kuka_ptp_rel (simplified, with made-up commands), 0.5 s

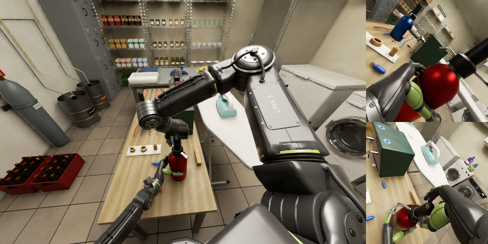R joints 118 29 -120 114 91 -100 154, 428 -198 292, 0 0 -100, 23 -97 0, 51, tips 14 14 124, 24 79 126, 6 80 125, -10 42 59, -22 41 54. L joints 26 7 -66 74 38 7 75, 431 -200 113, -8 -99 -9, -100 8 0, 96, tips 14 23 117, 21 -113 120, 4 -112 122, -13 -111 119, -28 -108 99. Torso joints 451. Base. Head -29 39. Camera 98 -43 691, 67 -38 -63, -49 -87 0

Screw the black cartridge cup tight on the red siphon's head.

R: PTP_REL {A1 0.02, A2 0.05, A3 0.03, A4 -0.04, A5 0.00, A6 -0.05, A7 -0.09}
R: GRIP(50.9)
R: SET_thumb({thumb_x 0.4, thumb_y 1.0, thumb_z 0.1})
R: SET_middle({middle_x 0.1, middle_y -2.1, middle_z 0.5})
R: SET_ring({ring_x 0.2, ring_y -0.3, ring_z 3.2})
R: SET_little({little_x -0.2, little_y -0.6, little_z 2.7})
L: PTP_REL {A1 0.08, A2 0.05, A3 -0.09, A4 -0.06, A5 0.05, A6 0.08, A7 0.07}
L: SET_thumb({thumb_x 2.3, thumb_y -0.8, thumb_z 0.8})
L: SET_index({index_x 0.0, index_y -3.5, index_z -2.5})
L: SET_middle({middle_x -0.1, middle_y -4.6, middle_z -3.6})
L: SET_ring({ring_x -0.1, ring_y -5.9, ring_z -4.1})
L: SET_little({little_x 0.4, little_y -4.6, little_z -3.5})
